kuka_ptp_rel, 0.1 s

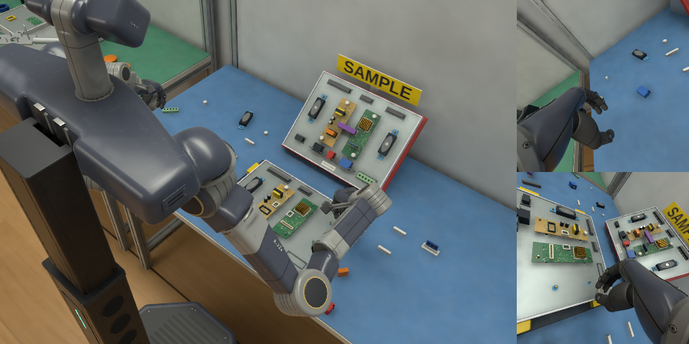R joints 75 49 -82 78 79 -66 -58, 479 -318 906, 0 -1 -100, 62 78 0, 6, tips 15 37 125, 24 57 125, 6 58 125, -10 43 56, -22 41 51. L joints 77 11 -43 107 20 -80 -18, 419 397 951, 0 0 -100, -98 -21 0, 40, tips 15 -19 124, 24 -74 125, 7 -74 125, -10 -40 66, -21 -39 59. Torso joints 688. Base. Camera -307 -677 1978, 52 44 -73, 65 -76 1

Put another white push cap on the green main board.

R: PTP_REL {A1 -3.14, A2 0.05, A3 -0.21, A4 0.02, A5 -0.29, A6 0.94, A7 1.26}
R: GRIP(0.0)
L: PTP_REL {A1 -0.01, A2 0.03, A3 0.00, A4 0.05, A5 0.00, A6 -0.05, A7 0.04}
L: GRIP(39.8)
